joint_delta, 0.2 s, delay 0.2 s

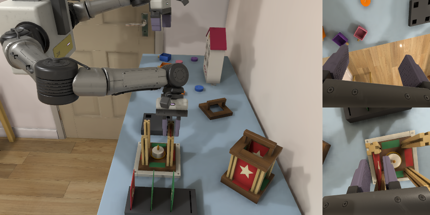R joints 96 53 -104 85 -111 98 122, 580 -458 128, 0 -50 -87, -100 1 0, 26. L joints 102 16 -76 85 100 -100 -128, 529 -1 323, 6 -13 -99, -36 -93 10, 94. Torso joints 504. Base. Camera 571 -1062 617, -3 83 -55, 100 5 1

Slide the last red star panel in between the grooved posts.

R508501503501503508496500 B500500500
